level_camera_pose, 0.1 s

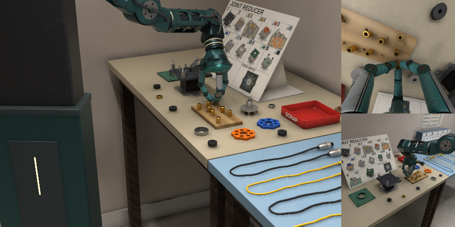R 126 590 1576, 0 100 -1, -21 0 98, 9, tips 0 -14 152, 11 6 152, -11 6 152. Base. Camera 1477, -1 38 93, 100 3 0
R532647644500600499479500598009t500500500i500500500m500500500 B500500500

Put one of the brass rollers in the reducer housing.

R531645644500600499474500597000t500502499i496498498m504498498
